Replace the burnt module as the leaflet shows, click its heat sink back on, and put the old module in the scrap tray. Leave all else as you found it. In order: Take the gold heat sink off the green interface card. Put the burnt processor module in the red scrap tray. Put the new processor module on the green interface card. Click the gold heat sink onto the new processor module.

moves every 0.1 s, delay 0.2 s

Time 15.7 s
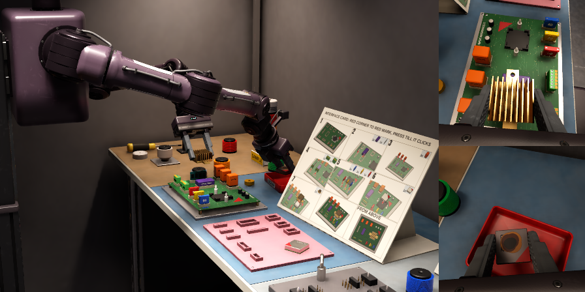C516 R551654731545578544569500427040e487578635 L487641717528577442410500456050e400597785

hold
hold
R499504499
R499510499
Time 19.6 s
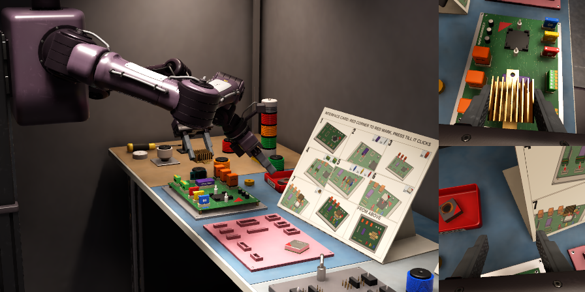C516 R534641685562578510514501401060e484578601 L487641717528577442410500456050e400597785

R504500446500516500500
R507500447500516500500
R508500446499516501500
R508500446499516501500
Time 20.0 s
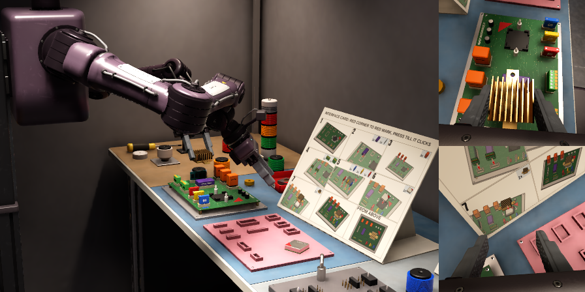C516 R535641661562578495490501400060e480577589 L488641717528577443410500456050e400597785

R508500447500515500500
R508499448500515500500
R507500448500515500500
R507500449500515500500
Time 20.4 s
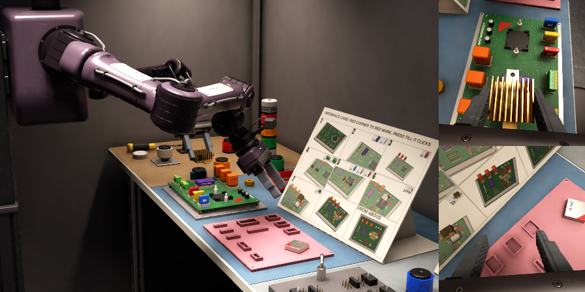C516 R538641640559578482470500405060e476575582 L488641717528577443410500456050e400597785

R507505452500515500500
R506514458499515500500
R504518469499513500500e501501501
R502516483500508500500
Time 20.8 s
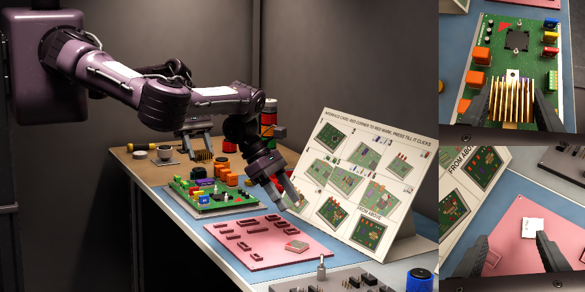C516 R542643615552579467446501416060e470572574 L487641717528577443410500456050e400597785

R500509492500505500500
hold
R498499500
hold
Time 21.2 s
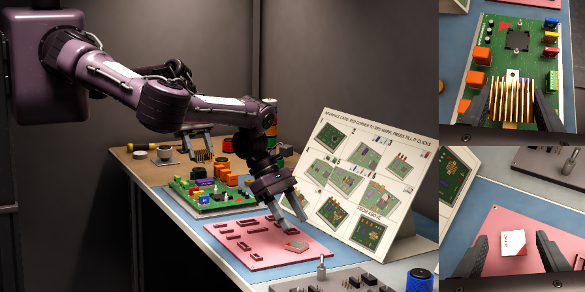C516 R544650607547579461436500423060e471573574 L488641717528577443410500456050e400597784

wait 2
R499499501
R499499502
R498498502
R498498502
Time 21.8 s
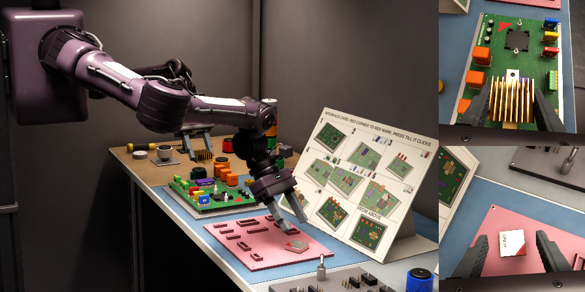C516 R544650607547579461436500423060e471573574 L488641717528577443410500456050e400597784

hold
hold
R501505499500500500497
R502512497500499500494
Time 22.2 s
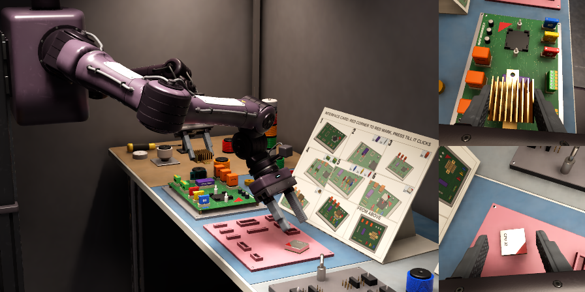C516 R543650608547579461436500423060e471573575 L488641717528577443410500456050e400597784

R502518496
R503521495
R501519498
R499514500
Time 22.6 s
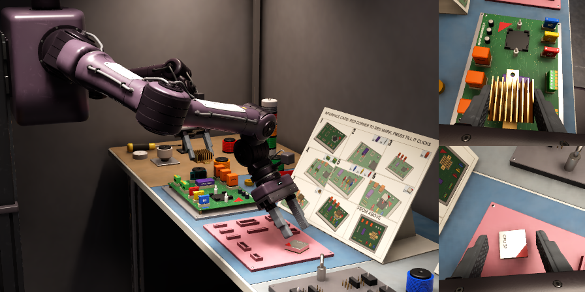C516 R545655607548579461437500423060e471574575 L488641717528577443410500456050e400597784

R499507500
hold
hold
R498498501500500500471
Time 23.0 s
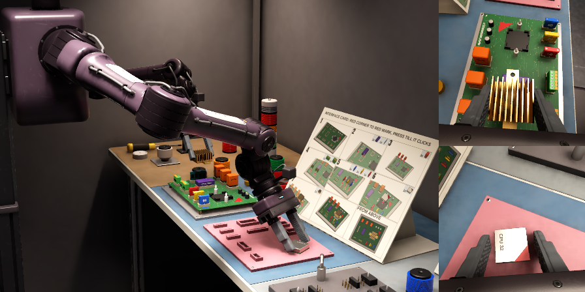C516 R546662606548579461437500422054e470576576 L488641717528577443410500456050e400597784

hold
hold
R499499500
hold
hold
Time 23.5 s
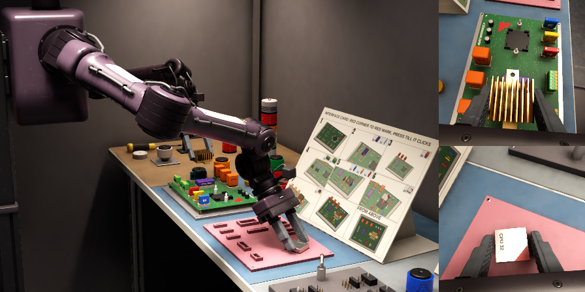C516 R545662606548579461437500422041e470576576 L488641717528577443410500456050e400597784

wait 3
R499492500500499500500
R498484502500497500500
R497475506500489499500
R496471511500481499500
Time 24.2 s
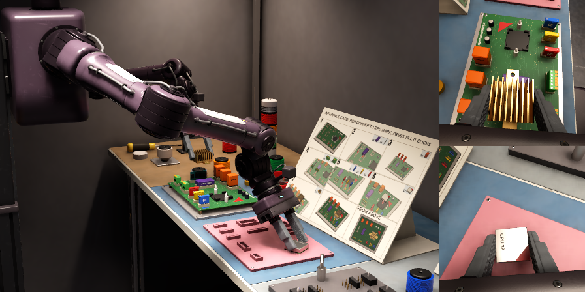C516 R545661606548579461437500422040e470575575 L488641717528577443410500456050e400597784

R494470514500476500500
R493473518500474500500
R491480523500473500500
R488486528501473500500
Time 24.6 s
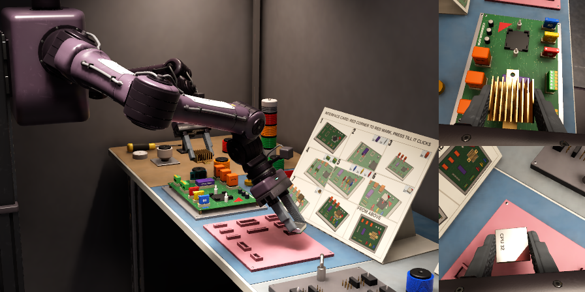C516 R544648611557579478464500407040e462566565 L487641717528577443410500456050e400597784

R485493531501473500500
R482498534500473500500
R481499535500473500500
R481499535500473500500
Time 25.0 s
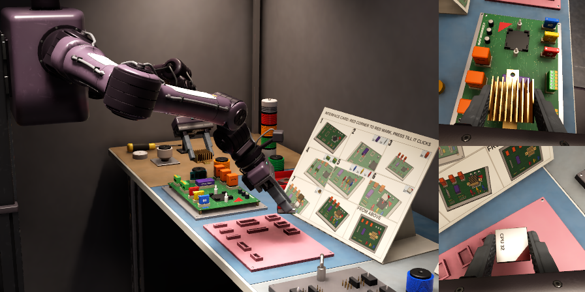C516 R540643622561579500500500400040e457562560 L488641717528577443410500456050e400597784

R481499534500473500500
R480499534500474500500
R480499534501474500500
R480499535501473500500
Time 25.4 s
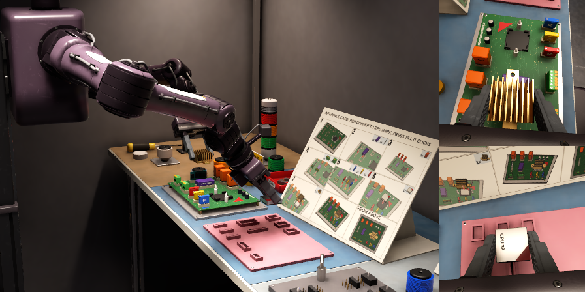C516 R532643637556579525541500409040e455561559 L488641717528577443410500456050e400597784

R479499534500473500500
R479499533500473500500
R479499533500473500500
R479499532500474500500e517505513
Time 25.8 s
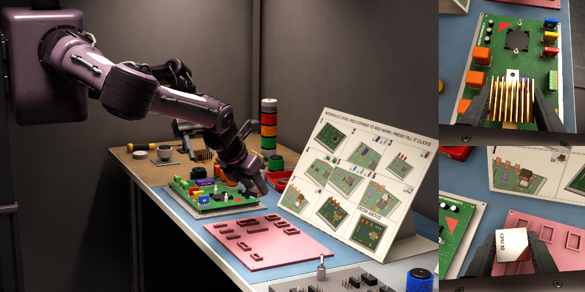C516 R522643654539579548577500437040e458564561 L488641717528577443410500456050e400597784

R478499532500474500500e519506516
R478499532500474500500
R477499532500473500500
R479499530500474500500
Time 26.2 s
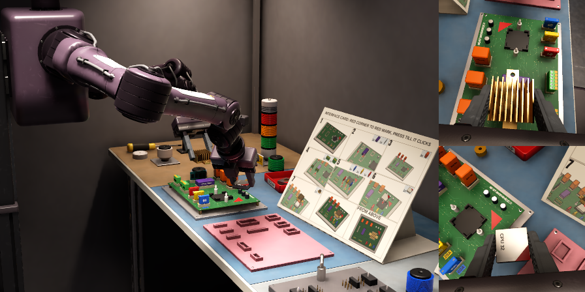C516 R513643669517579559596500473040e465567567 L488641717528577443410500456050e400597784

R479503528500474500500
R481508525500474500500
R484514519500476500500
R488519513499480500500
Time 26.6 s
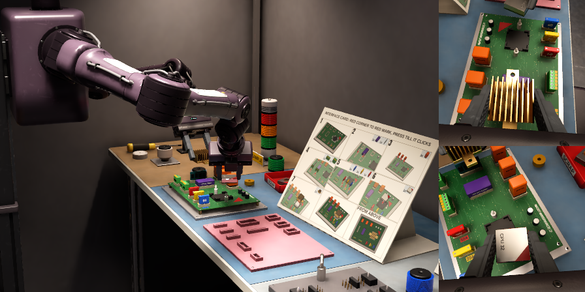C516 R504644682491579561599500515040e475571578 L488641717528577443410500456050e400597784

R493519507499489500500
R497516502500496500500
R498509499
hold
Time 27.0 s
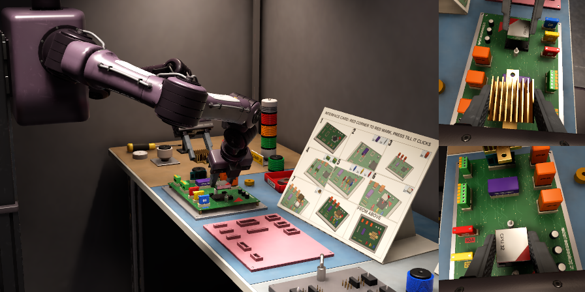C516 R500652688476579556592500538040e479574587 L488641717528577443410500456050e400597785

hold
hold
R500503500
R500507499
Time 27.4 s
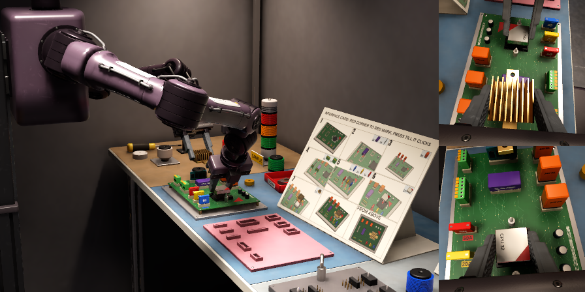C516 R500654687476579557592500538040e479574587 L487641717528577443410500456050e400597785

R499508499
R499506500
R499503500
hold
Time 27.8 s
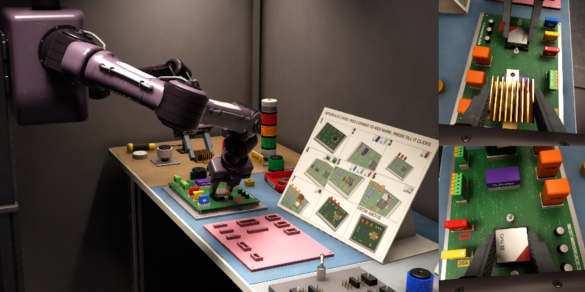C516 R500657687476579557592500538040e479576588 L488641717528577443410500456050e400597785

hold
R499500499500500500514
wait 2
R499500500
hold
